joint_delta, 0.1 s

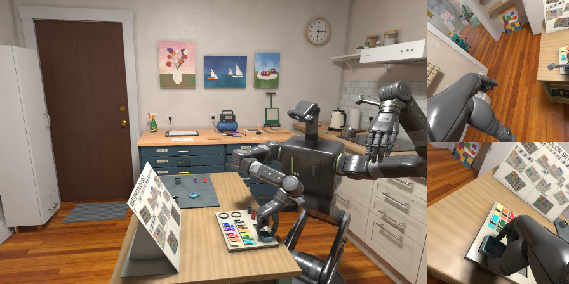R joints 105 1 -97 85 57 -101 122, 559 41 35, 11 3 -99, 78 -62 7, 20, tips 15 23 124, 15 70 125, 7 45 63, -10 43 56, -22 42 51. L joints 138 60 -65 95 93 -115 36, 414 343 397, 0 0 -100, -100 0 0, 96, tips 15 12 123, 21 -106 124, 4 -106 125, -13 -107 122, -28 -104 102. Torso joints 166. Base. Camera 1378 493 632, -72 -65 -23, -67 74 0

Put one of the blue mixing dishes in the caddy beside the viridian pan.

R493504515480523508473485t501513497i502487497m500500500r500499500l500500500 B500500500
